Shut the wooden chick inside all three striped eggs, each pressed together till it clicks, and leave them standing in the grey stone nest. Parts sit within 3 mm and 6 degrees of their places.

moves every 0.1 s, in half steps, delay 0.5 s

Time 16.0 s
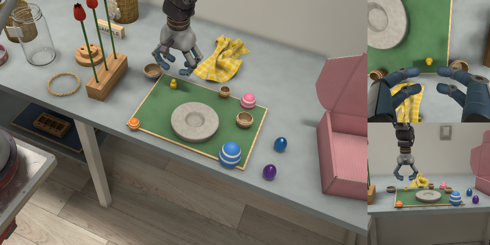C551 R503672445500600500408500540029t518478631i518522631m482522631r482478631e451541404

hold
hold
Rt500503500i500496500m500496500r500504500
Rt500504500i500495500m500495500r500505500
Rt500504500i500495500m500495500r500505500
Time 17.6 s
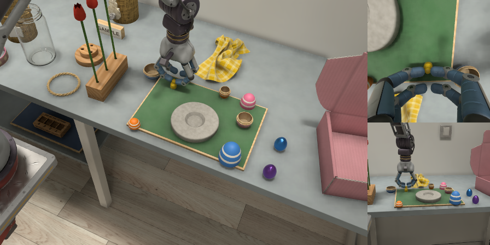C551 R503681446499600500408499540008t518486631i518510631m482510631r482490631e455546407

Rt500505498i500493497m500496497r500504497
hold
hold
R504480500
R512460498500498500500
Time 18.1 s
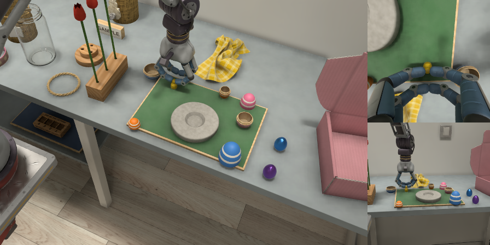C551 R503681446499600500408499540007t518487631i518510631m482506630r482494630e455546407

R530438495500490498500
R548432492500482500500
R568442489500472500500
R583466485500466500500
R587486485500462500500
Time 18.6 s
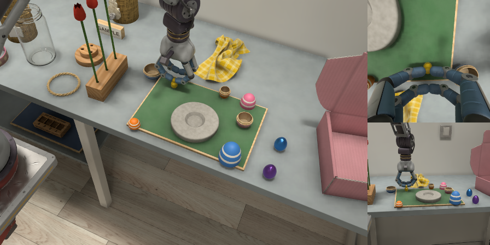C551 R503678445499600500408499540006t518488631i518510631m482506629r482494629e455546407

R587494485500460500500
R583500485500462500500
R575502487500466498500
R554508490500476498500
R532516493500484498500
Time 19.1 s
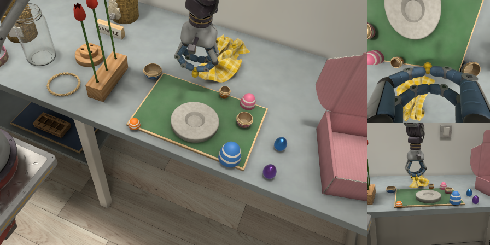C551 R519665443500600500402500519006t518488631i518510631m482506629r482494629e456543401

R514512497
hold
hold
hold
hold
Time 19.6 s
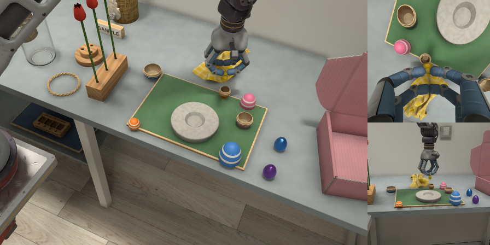C551 R536666439499600500400499491006t518488631i518510631m482506629r482494629e467552400

hold
hold
R500500502
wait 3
R498518496
R498538494500500498500
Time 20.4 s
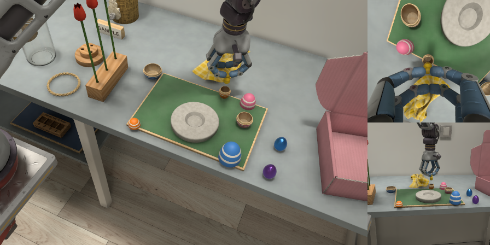C551 R537667439500600500401500489006t518488631i518510631m482506629r482494629e468553400

R498552496
R500550498
R500540500
R500524500
R500512500
R500504500
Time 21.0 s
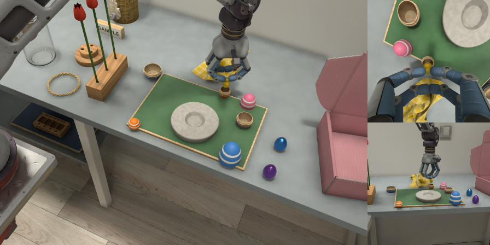C551 R537672439501600500401501489006t518488631i518510631m482506629r482494629e469555400

hold
hold
Rt500502499i500496498m500498499r500502499
Rt500499500i500499500m500499500r500501500
Ri500501500m500501500r500499500
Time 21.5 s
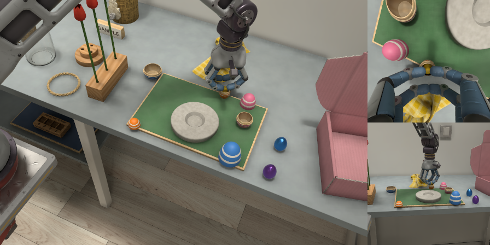C551 R537679439501600500401501489006t518488631i518510631m482506629r482494629e472559402

Rt500499500
Rt500499500i500502500m500501500r500499500
Rt500498500i500502500m500501500r500499500
Rt500496500i500506500m500507500r500493500
Rt500493499i500508499m500511500r500489500
Rt500496499
Rm500506501r500494501
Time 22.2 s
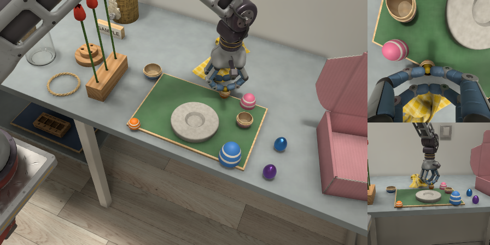C551 R537679439501600500401501489008t518486631i518511632m482507630r482493630e471559402

Rt500501500i500501500
hold
hold
hold
R490486496t500497500i500503500m500503500r500497500
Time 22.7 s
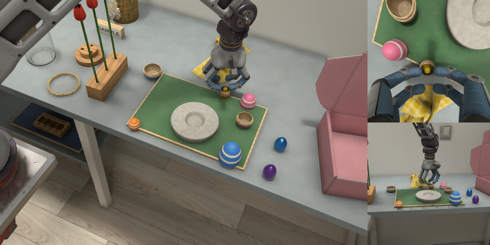C551 R537679439501600500401501489022t518480631i518518631m482516630r482484630e471559402

R476472489t500494500i500506500m500507500r500493500
R451470476t500491500i500509500m500510500r500490500
R425484465t500492500i500508500
R410492456m500505500r500495500
R404498452
R402498450498500502500
R400500452
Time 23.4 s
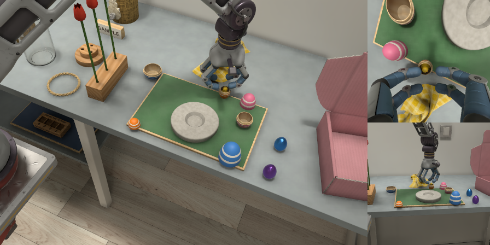C551 R535676438501600500401501489027t518478631i518521631m482521631r482479631e470556401

R402500454
R402500452
R402498452
R402500452
R408500456500500502500
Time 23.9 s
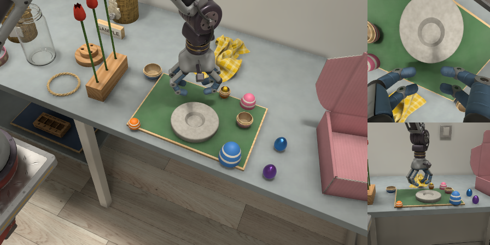C551 R513674427501600500401501489043t518470631i518529631m482529631r482471631e458541395

R419502461
R443508472
R467516485
R486512493
hold
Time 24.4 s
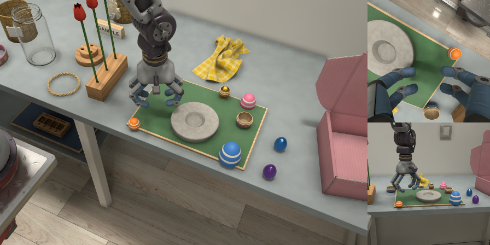C551 R487674415501600500401501489043t518470631i518529631m482529631r482471631e446530389

R502500500
hold
hold
hold
R500512502
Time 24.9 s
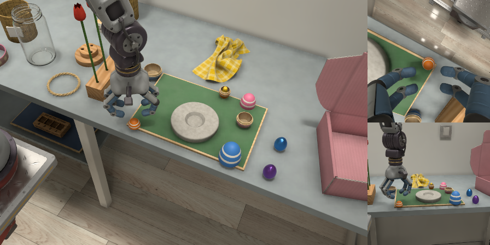C551 R474676409500600500401500489043t518470631i518529631m482529631r482471631e441528388

R500526502
R500538502
R500540502
R500534502
R500524500
R500512500500500500500
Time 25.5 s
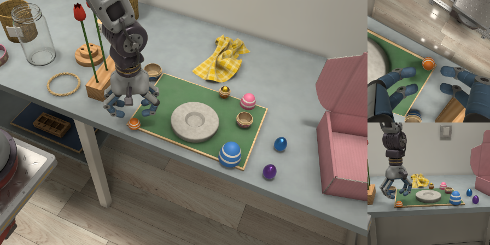C551 R474677409500600500401500489043t518470631i518529631m482529631r482471631e442528388

hold
hold
hold
Rt500506500i500496500m500496500r500504500
Rt500507500i500495500m500495500r500505500
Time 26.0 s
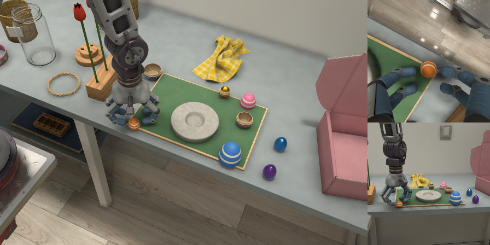C551 R475686409500600500401500489043t518470631i518529631m482529631r482471631e449534393

Ri500495500m500495500r500505500
Ri500495500m500495500r500505500
Rt500501500i500495500m500495500r500505500
Rt500501500i500495500m500495500r500505500
Rt500502500i500495500m500495500r500505500
Rt500498500i500500499m500495500r500505500
Rm500495500r500505500
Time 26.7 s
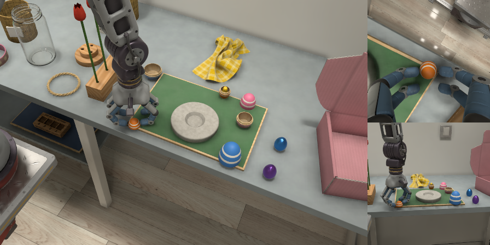C551 R474686409500600500401500489033t518477631i518525631m482525631r482475631e449534393

Rm500495500r500505500
Rm500495500r500505500
Rm500495500r500505500
Rm500495500r500505500
Rm500495500r500505500
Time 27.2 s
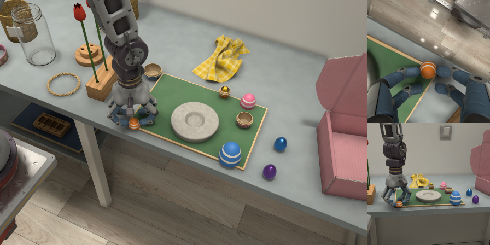C551 R474686409500600500401500489028t518477631i518521631m482518631r482482631e449534393

Rm500495500r500505500
Rm500495500r500505500
Rt500507499i500497499m500497498r500503498
Rt500506500i500499500m500498499r500502499
Rt500508500i500496500m500497499r500503499
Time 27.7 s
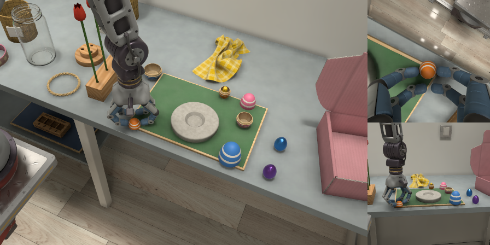C551 R474686409500600500401500489030t518475631i518521630m482511631r482489631e449534393

Rt500504499i500497499m500496498r500504498
Rt500505498i500493497m500494496r500506496
hold
Rm500494497r500506497
Rt500505497i500492496m500493496r500507496
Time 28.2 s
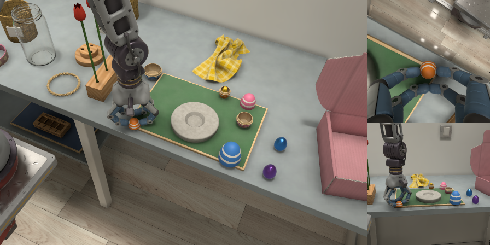C551 R474686409500600500401500489027t518479631i518522630m482507631r482493631e449534393

Rt500506497i500491496
Rt500507497i500490496m500492496r500508496
hold
R500492500
R504474502
R514452507
R528432513
R545430522
R565440533
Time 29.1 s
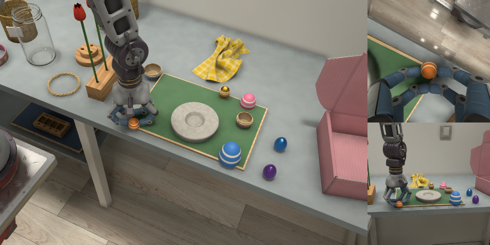C551 R474686409500600500401500489027t518480631i518522631m482506630r482494630e449534393

R583462539
R592480544
R596496546
R596500548500498500500
R596502548
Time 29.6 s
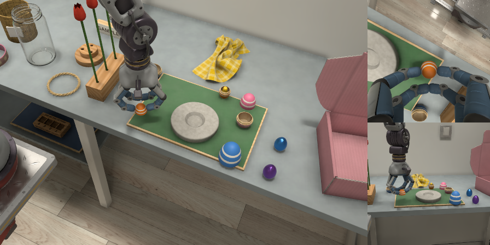C551 R481672413500600500401500489027t518480631i518522631m482506631r482494631e442528388

R596500548
R596500546
R596500546
R592502544
R586502541
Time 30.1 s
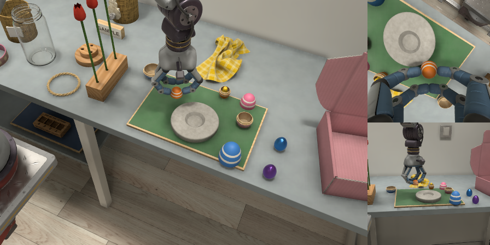C551 R505668424499600499401499488027t518480631i518522631m482506631r482494631e450534391

R569504533
R543512522
R520514511
R508508504
R502502500
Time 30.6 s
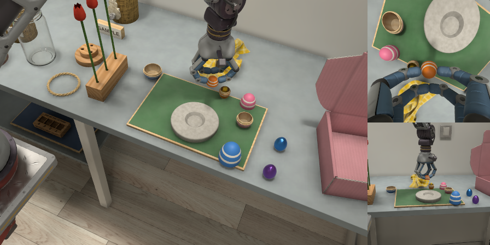C551 R529668435499600499401499488027t518480631i518522631m482506631r482494631e463547398

hold
hold
R500514500
R500530500
R500540498
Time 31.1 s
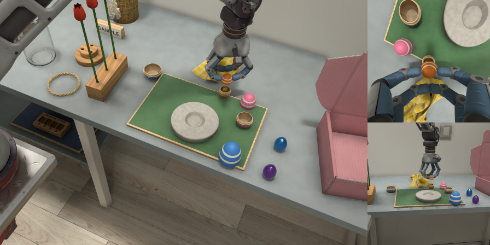C551 R538670439499600499401499488027t518480631i518522631m482506631r482494631e469556401

R500538498502500498500
R500532500
R500520500
R500510500
hold
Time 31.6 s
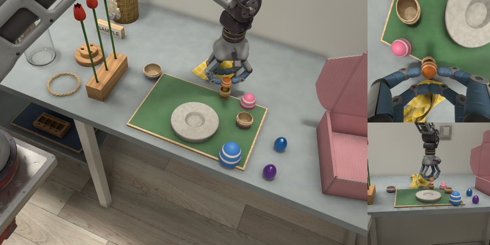C551 R538674439500600499401499488027t518480631i518522631m482506631r482494631e470557401

hold
R500508500t500509496i500486493m500488493r500512493
R500516502t500516491i500476486m500479484r500521484
R500522502t500523484i500467476m500471473r500529473
R498526502500500502500i500466476m500470472r500530472
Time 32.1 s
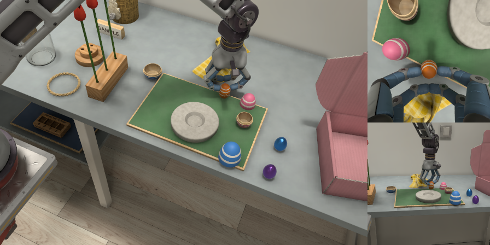C551 R538680439500600500401500488027t518480631i518522631m482506631r482494631e472560402

R498530502t500524484i500466477
R498536502i500466478
Rm500471473
hold
hold
R494522500t500519490i500468484m500474478r500525479
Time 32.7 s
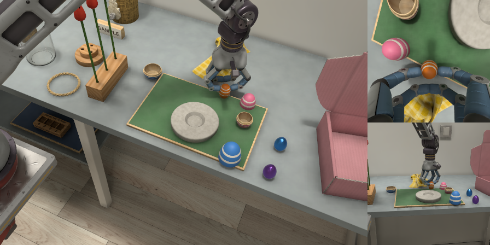C551 R538681439501600500401501488027t518480630i518523629m482505630r482495630e473561402

R494510498t500515493i500473489m500479484r500521484
R496500498t500512495i500478492m500483488r500517488
R496488498t500511495i500481493m500485490r500514490
R498472498t500510496i500484494m500487492r500513492
R500456500t500509495i500486494m500489493r500511493
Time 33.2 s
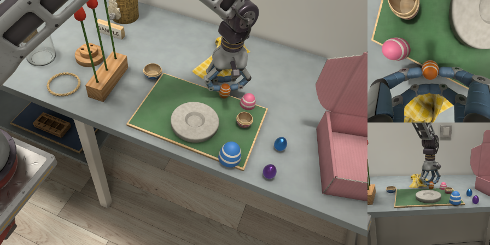C551 R539681439501600499401500488028t518482628i518525628m482505630r482495630e473562403

R502456500i500487494
R500464500t500508496i500488495m500490494r500510494
R500480500r500509495
Rt500507496i500489495m500491494
hold
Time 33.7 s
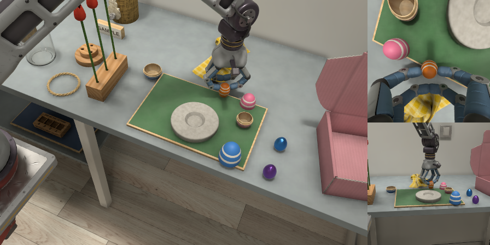C551 R538678439500600500401500488027t518480631i518523631m482505630r482495630e472559402

Rr500508495
R500498500
R504486492m500491495
R509474482500504500500
R522472461500512500500
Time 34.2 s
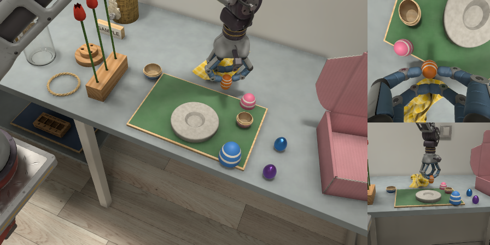C551 R538671439500600500401500488027t518480631i518523631m482506630r482495630e470555400

R532478443500522500500
R541486426502530500500
R543494422502532500500
R541500424502532500500
R537502435500528500500
R524508455500518500500
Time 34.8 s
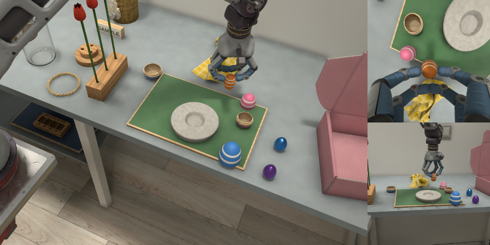C551 R541666433500600500400500494027t518480631i518523631m482506630r482495630e469554398

R513514474500510500500
R506512490
hold
hold
hold
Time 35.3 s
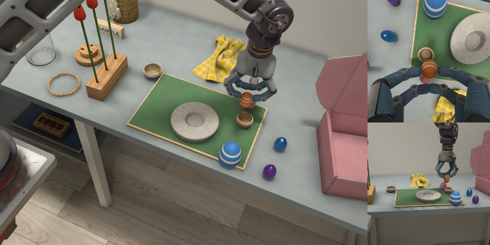C551 R551665415500600502402500520027t518480631i518523631m482506630r482495630e474553388

R498520500498500502500
R498538498494500504500
R500552498
R500548498
R500540500
R498524500
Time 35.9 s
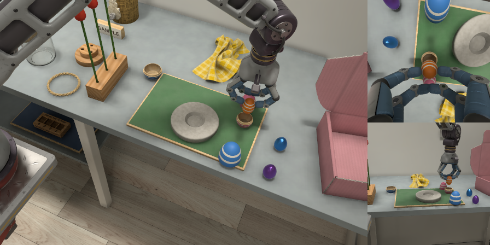C551 R552667413500600502403500523027t518480631i518523631m482506630r482495630e476555386

R500512500
hold
hold
R500500500
Rt500505498i500492497m500494497r500506497
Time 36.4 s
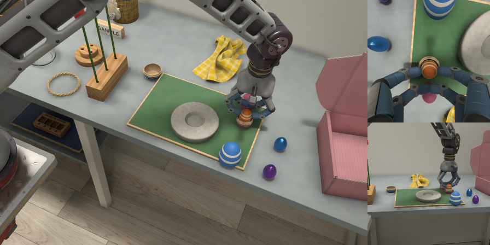C551 R552678413498600499403498523027t518480631i518523631m482506630r482495630e480561388

Rt500502499i500497499m500498499r500502499
Rt500499500i500501500m500500499r500501500
Rm500501500r500500499
Rt500498500r500499500
Ri500502500m500501500
Rt500497500i500504500m500502500r500497500
Rt500495500i500507500m500508500r500492500
Rt500493500i500509503m500514500r500485500
Rt500493501i500509505m500518500r500482500
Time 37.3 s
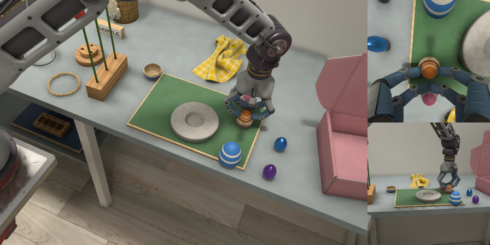C551 R552679413498600499403499523028t518479631i518524631m482507631r482493631e480562388

Rt500497501i500505503
Rt500500499i500501500
Rt500502499i500498498
Ri500498497
Ri500498497
Ri500498498
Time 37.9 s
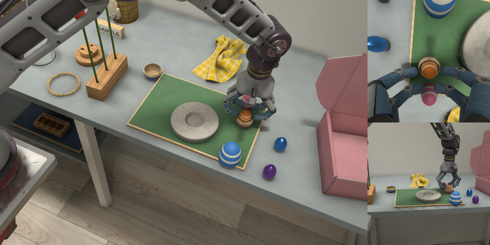C551 R552679413498600499403499523045t518472631i518533634m482520631r482480631e480562388

Ri500497499
hold
Ri500497500
R500498502t500497500i500500499m500502500r500497500
R502482504t500494502i500504502m500506502r500494502
R504466512500502500500i500505503m500506503r500494503
R509454534500508498500
R514456557500514498500t500499501
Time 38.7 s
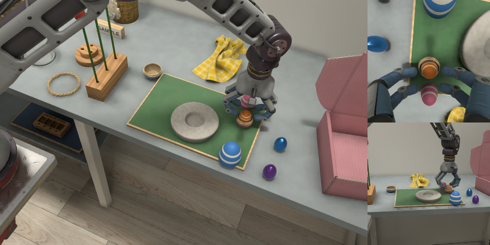C551 R552679413498600499403499523042t518472631i518530631m482528631r482472631e480562388

R519468571502520498500t500499501
R519488573502522500500m500501500
R514508555500516500500t500499501
R509514532500508500500
R504512512
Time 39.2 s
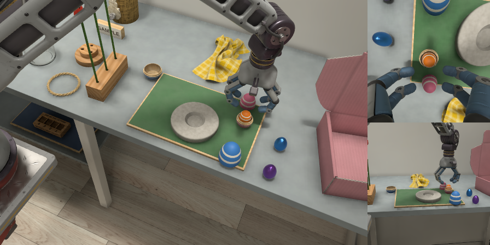C551 R553672418499600499404499526051t518467632i518534634m482534634r482466633e478560389

hold
hold
hold
R502516500500502498500
R502534498
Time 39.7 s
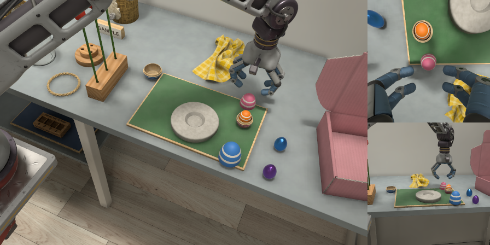C551 R557671431499600500408500539053t518466634i518534634m482534634r482466634e479566396

R502552500
R500554500
R500550500
R500532500
R500518500
hold
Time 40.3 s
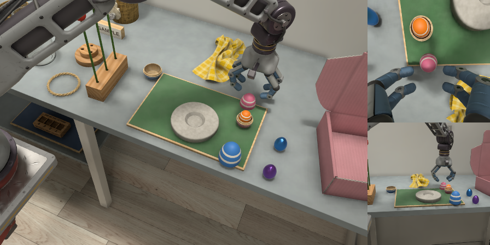C551 R557676431500600500408500539053t518466634i518534634m482535634r482466634e480568397

hold
hold
Rt500504497i500497497m500496497r500503497
Rt500508497i500493497m500493497r500506497
Rt500510497i500491497m500490497r500509497
